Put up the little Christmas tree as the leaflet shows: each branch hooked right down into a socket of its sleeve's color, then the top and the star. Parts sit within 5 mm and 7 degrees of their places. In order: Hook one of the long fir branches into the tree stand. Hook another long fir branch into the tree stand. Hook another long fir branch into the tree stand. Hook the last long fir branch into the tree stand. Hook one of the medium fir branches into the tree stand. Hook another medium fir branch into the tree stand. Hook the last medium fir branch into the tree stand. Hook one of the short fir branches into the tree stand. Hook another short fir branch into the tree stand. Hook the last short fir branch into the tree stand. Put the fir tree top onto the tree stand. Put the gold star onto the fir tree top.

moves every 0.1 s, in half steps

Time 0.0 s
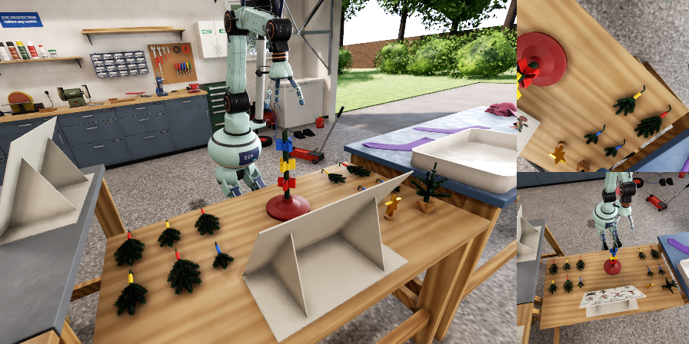C525 R520540491500600499577501563142t500418647i571541647m429541647e478459566

Rt500501500i499500500m501500500
R515508500500494500500t500512500i490494500m510494500
R538522502500482500500
R564540504503468501500t500510500i491495500m509495500
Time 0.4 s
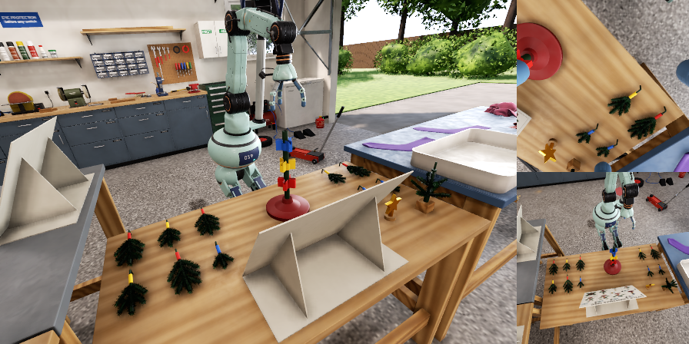C525 R523542492499600499573501568129t500427647i563536647m437536647e479460564

R589556507503458501500t500507502i489494503m511494503
R600566507503454501500t500499500i499499500m501499500
R604570507502450499500
R604570507504450499500t500499498i503502498m497502498
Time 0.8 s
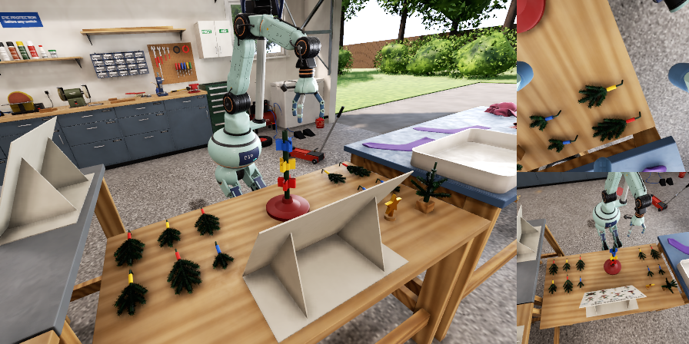C525 R547557494497600501542500591121t500430647i558533648m442533648e491465554

R606570507504450499500t500511501i486492501m514492501
R606570507503450497500t500526501i467481498m533481498
R604570507503450497500t500499500i502501499m498501499
R604570507503452497500
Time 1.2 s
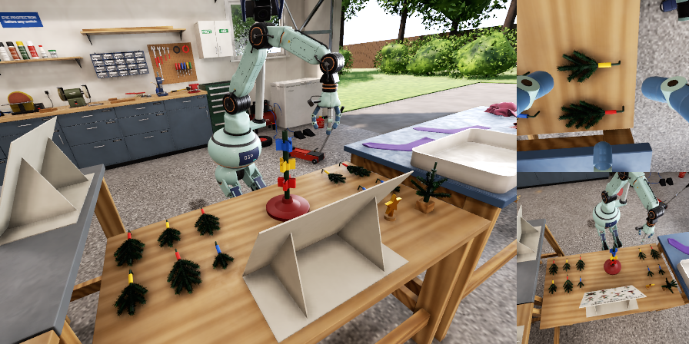C525 R570572496496600503505497600089t500442648i543525648m457525648e507476545

R604572507503452497500i521512499m479512499
R604576507503452497500
R602578506503452497500
R597580506503454497500
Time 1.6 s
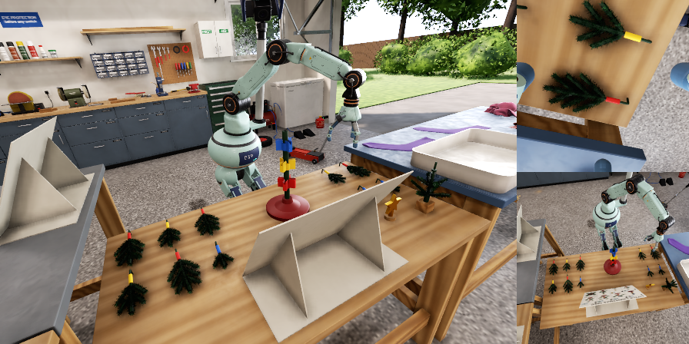C525 R590587498496600505473494596120t500432647i559534647m441534647e525494540

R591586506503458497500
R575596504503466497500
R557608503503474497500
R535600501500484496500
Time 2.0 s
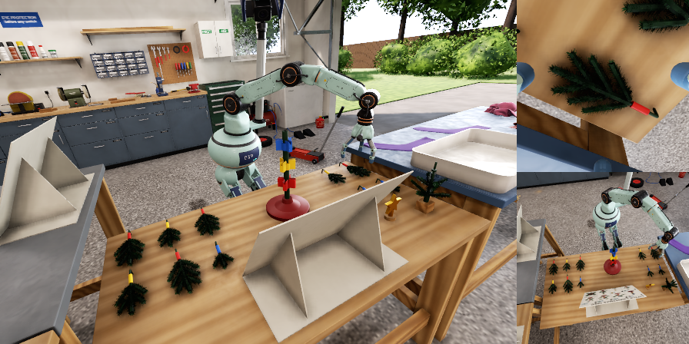C525 R607611500495600507448492585120t500432647i559534647m441534647e539517537

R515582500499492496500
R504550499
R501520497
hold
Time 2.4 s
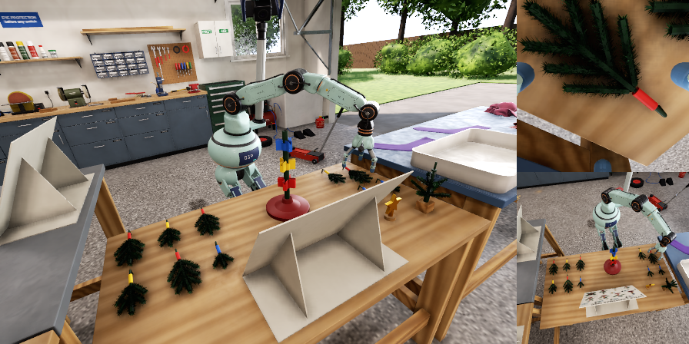C525 R609620499496600506446493584120t500432647i559534647m441534647e541525536

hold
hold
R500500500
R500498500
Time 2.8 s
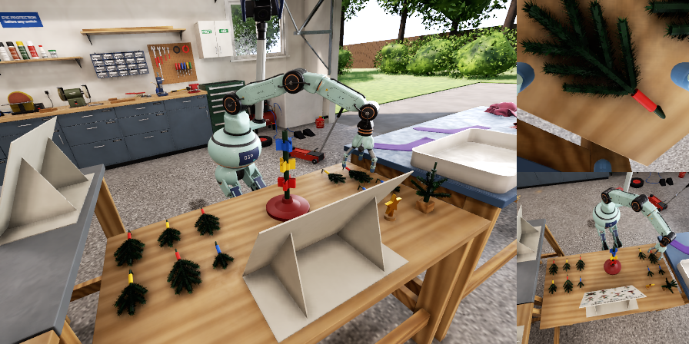C525 R609619499496600506446493584120t500432647i559534647m441534647e541525536

R498480501
R495458504
R492436516501504502500
R490420530501508502500
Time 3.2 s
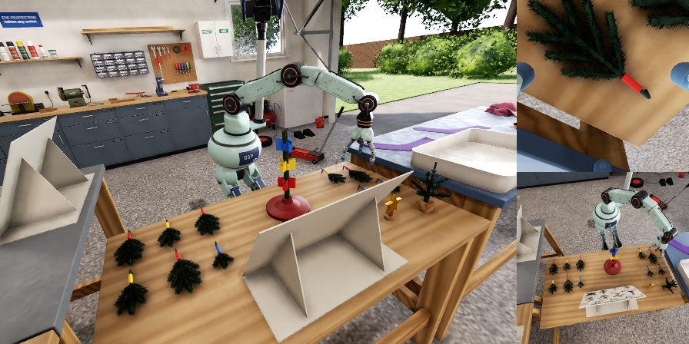C525 R607609502496600506448493585120t500432647i559534647m441534647e539518538

R501416545499510503500
R513420553499510503500
R518438549501508502500
R516456534501506502500
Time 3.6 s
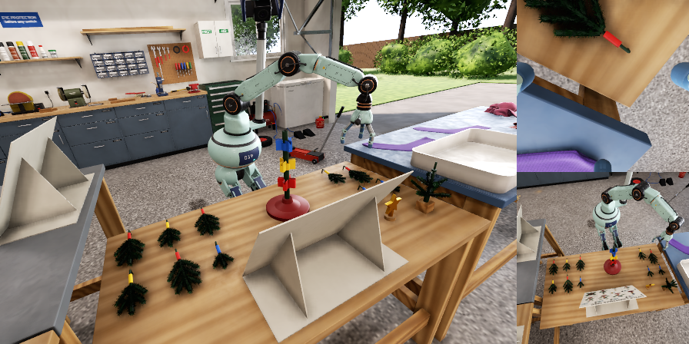C525 R610593512495600505454493588120t500432647i559534647m441534647e537506544

R507478519
hold
R500500500
hold
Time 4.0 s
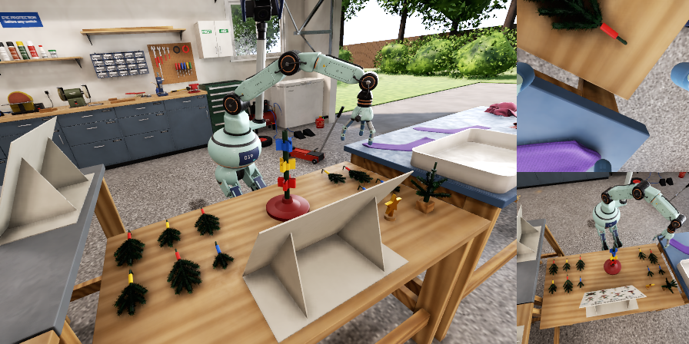C525 R610592513495600506454493589120t500432647i559534647m441534647e537506545

hold
B504496500
B511489500
B520480500
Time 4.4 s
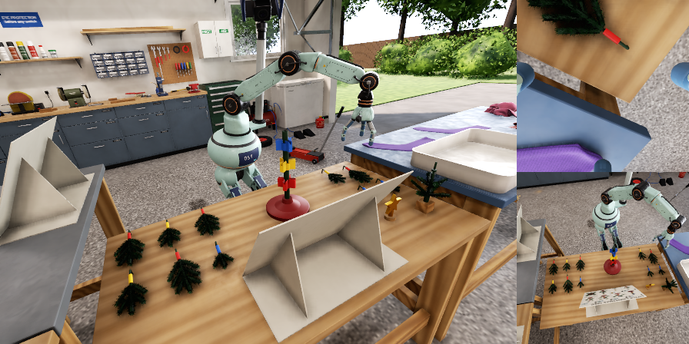C525 R610591510495600505454493589120t500432647i559534647m441534647e537506543

B526474500
B529471500
B529471501
B527474501
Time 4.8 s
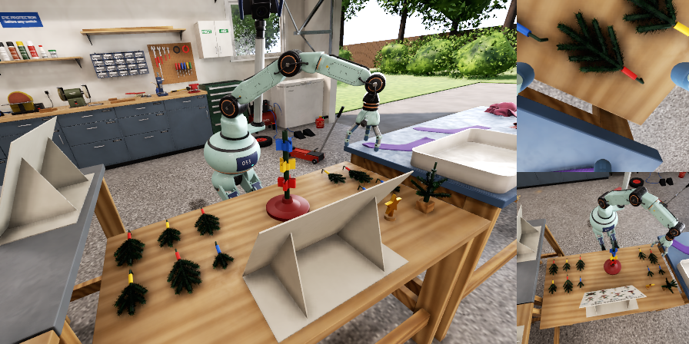C525 R608592492495600506454493589120t500432647i559534647m441534647e535506526

B520480500
B513487500
hold
hold
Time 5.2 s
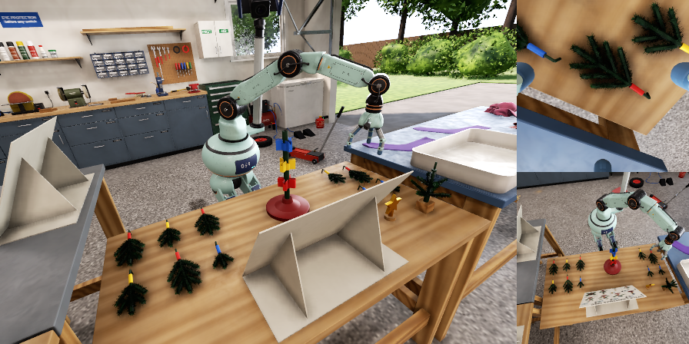C525 R607592485495600506454492588120t500432647i559534647m441534647e535506517

R501502504 B500500500
R499518503500502500500
R498538501500504500500
R500560506498508501500
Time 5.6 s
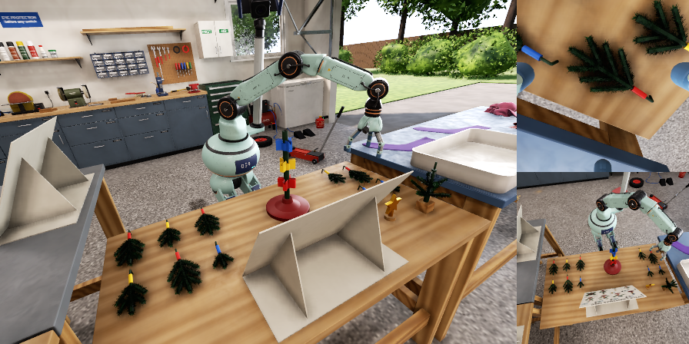C525 R608597485495600506456493590120t500432647i559534647m441534647e535507517

R503576512498510501500
R501586508498510501500
R500582504500508500500
R499566503500504500500
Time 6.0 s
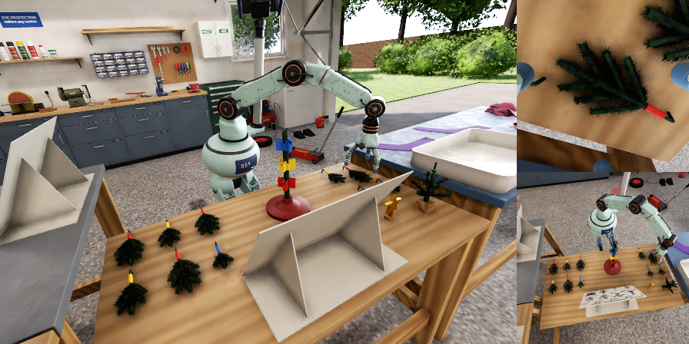C525 R608615487494600506462493592120t500432647i559534647m441534647e539514516

R498546501
R500524500
hold
hold
hold
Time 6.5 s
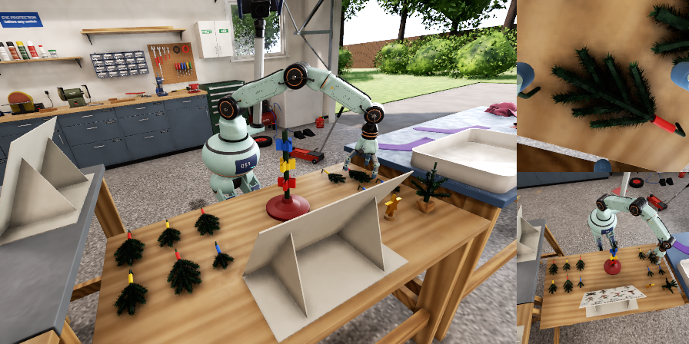C525 R608620487494600505462493592120t500432647i559534647m441534647e540518515

R507504484
R513512467
R511526470
R506534483499500498500
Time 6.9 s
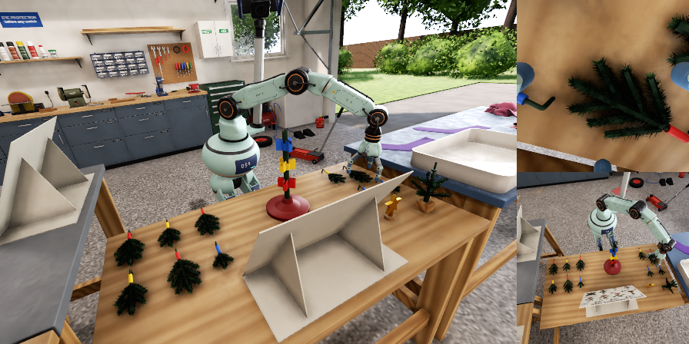C525 R610622482494600505462493592120t500432647i559534647m441534647e541524513

R501534497
R498528505
R495518515
R493506520
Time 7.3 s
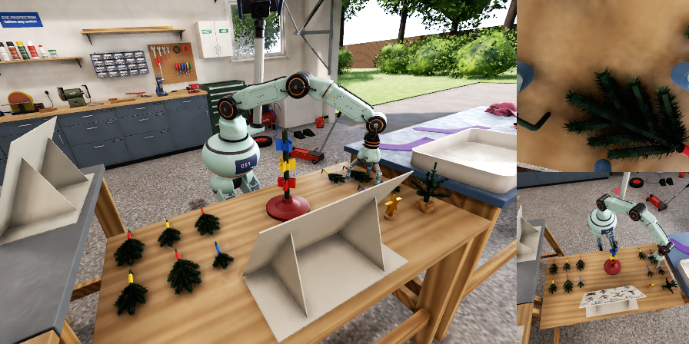C525 R609628482495600505462493592120t500432647i559534647m441534647e542527513

R491500521
R493502520
R496502512
hold
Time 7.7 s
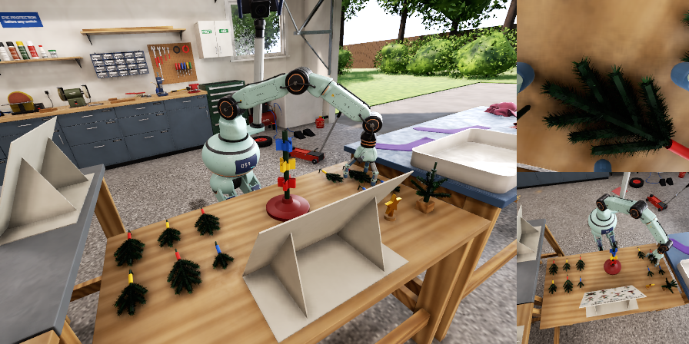C525 R608629487495600505462494592120t500432647i559534647m441534647e542523514

hold
Rt500513500i491495500m509495500
hold
Ri491495500m509495500
Rt500497500i499500500m501500500
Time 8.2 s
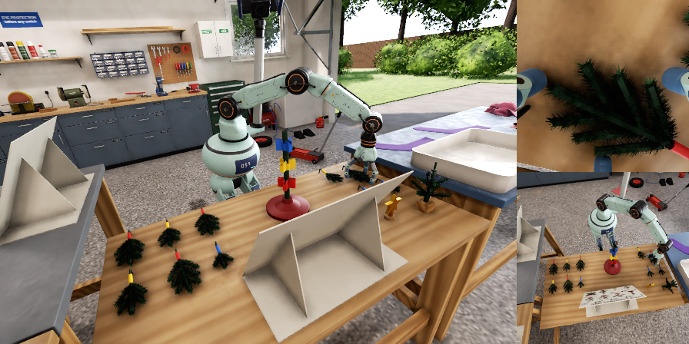C525 R608629487495600505462494592104t500442647i553530647m447530647e542523514

Rt500499500i495497500m505497500
Rt500504501i491495501m509494501
Rt500505500
Rt500510500i488494500m512494500
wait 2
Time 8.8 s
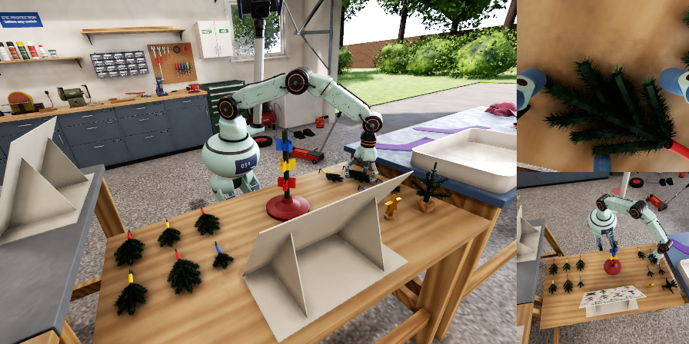C525 R608629487495600505462494592102t500441647i551529647m449529647e542523514

R501474502i488493500
R496448501500502500500
R481442501500508500500
R461448499499516503500
